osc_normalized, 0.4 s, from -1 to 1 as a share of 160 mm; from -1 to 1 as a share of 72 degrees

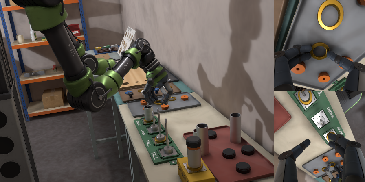R 486 24 967, -3 2 -100, -80 59 4, 48, tips 0 -33 146, 12 32 146, -12 32 147. L 585 281 851, 1 -5 -100, 34 -94 5, 36, tips 0 27 130, 12 -27 131, -12 -27 131. Base. Camera 68 -1099 1439, 27 91 -33, 94 -31 -10

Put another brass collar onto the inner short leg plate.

[0.122, -0.363, -0.065, 0.000, -0.003, -0.028, 0.24, 0.000, 0.000, 0.000, 0.000, 0.000, 0.000, 0.000, 0.000, 0.000, -0.114, -0.242, 0.135, 0.000, -0.001, 0.022, 0.66, 0.000, 0.000, 0.000, 0.000, 0.000, 0.000, 0.000, 0.000, 0.000, 0.000, 0.000, 0.000]
